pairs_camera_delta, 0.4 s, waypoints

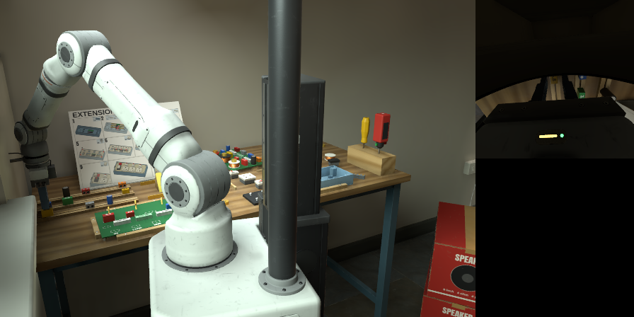R -585 135 1209, 3 95 31, -43 -27 86, 29. Base. Camera 544, -2 -95 -31

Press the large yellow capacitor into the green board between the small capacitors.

position x=+0 y=+4 z=+1 rotation rx=-0.2 ry=+0.4 rz=+0.1 | base forward=+1 left=+0 turn_left=+0.0
